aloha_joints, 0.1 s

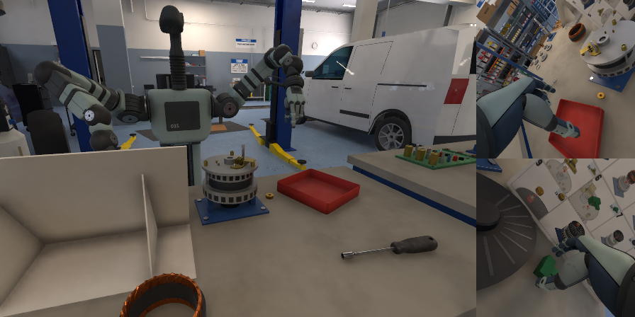R joints 129 42 36 112 38 16 -29, 538 -240 30, 1 1 -100, 100 1 1, 57, tips 13 5 105, 20 75 106, 5 74 106, -8 34 55. L joints 169 45 20 103 39 -28 -50, 504 303 241, 0 -4 -100, -96 28 -1, 55, tips 13 7 104, 13 -84 105, 5 -37 63, -8 -34 56. Torso joints 619. Base. Camera 1184 -106 384, -89 30 -33, 32 95 1
[2.944, 0.781, 0.356, 1.804, 0.677, -0.485, -0.867, 0.68, 0.013, 0.007, 0.104, 0.013, -0.084, 0.105, 0.005, -0.037, 0.063, -0.008, -0.034, 0.056, 2.259, 0.729, 0.624, 1.952, 0.663, 0.275, -0.506, 0.71, 0.013, 0.005, 0.105, 0.020, 0.075, 0.106, 0.005, 0.074, 0.106, -0.008, 0.034, 0.055, 0.619, 0.000, 0.000, 0.000]

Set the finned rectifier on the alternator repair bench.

[2.821, 0.780, 0.423, 1.717, 0.590, -0.576, -0.860, 0.46, 0.013, -0.006, 0.104, 0.013, -0.071, 0.105, 0.005, -0.037, 0.063, -0.008, -0.034, 0.056, 2.319, 0.768, 0.665, 1.954, 0.683, 0.193, -0.614, 0.71, 0.013, 0.005, 0.105, 0.020, 0.075, 0.106, 0.005, 0.074, 0.106, -0.008, 0.034, 0.055, 0.620, 0.000, 0.000, 0.000]
